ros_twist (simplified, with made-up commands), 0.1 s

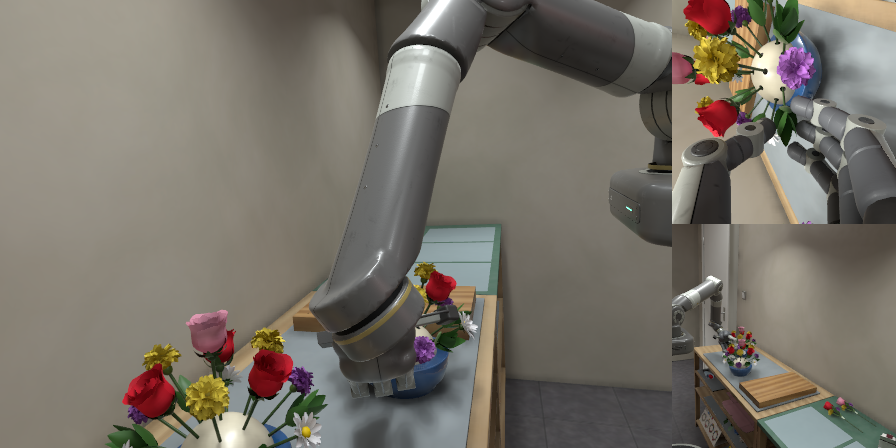R 511 224 133, 23 -81 -55, -25 49 -83, 22, tips 0 -22 175, 30 16 176, 0 24 179, -30 16 176. Base. Camera 321 837 426, 35 -92 -16, -94 -34 -9

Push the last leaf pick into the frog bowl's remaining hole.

twist: {linear: {x: 0.001, y: -0.038, z: -0.019}, angular: {x: 0.00, y: 0.00, z: 0.00}}
gripper: {position: 0.008}
thumb: {thumb_x: 0.000, thumb_y: 0.000, thumb_z: 0.000}
index: {index_x: 0.000, index_y: 0.000, index_z: 0.000}
middle: {middle_x: 0.000, middle_y: 0.000, middle_z: 0.000}
ring: {ring_x: 0.000, ring_y: 0.000, ring_z: 0.000}
cmd_vel: {linear: {x: 0.000, y: 0.000}, angular: {z: 0.00}}
